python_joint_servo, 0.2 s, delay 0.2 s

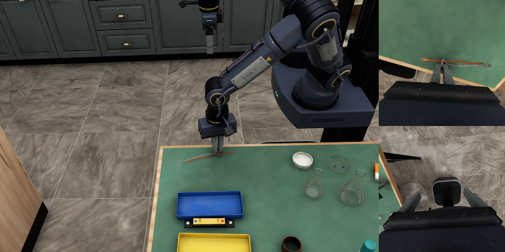R joints -38 38 4 74 -18 82 46, 443 51 223, 0 0 -100, 0 -100 0, 110. L joints 30 28 9 102 -33 47 -76, 427 383 16, -1 1 -100, 97 24 0, 7. Torso joints 448. Camera 459 1159 790, 5 -75 -66, -100 -2 -5
right.servo_j([-0.655, 0.670, 0.077, 1.292, -0.312, 1.427, 0.805])
right.gripper.move(0.110)
left.servo_j([0.525, 0.489, 0.165, 1.779, -0.570, 0.827, -1.334])
left.gripper.move(0.007)
torso.move(0.448)

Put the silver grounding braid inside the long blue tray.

left.servo_j([0.502, 0.379, 0.210, 1.681, -0.491, 1.032, -1.397])
left.gripper.move(0.000)
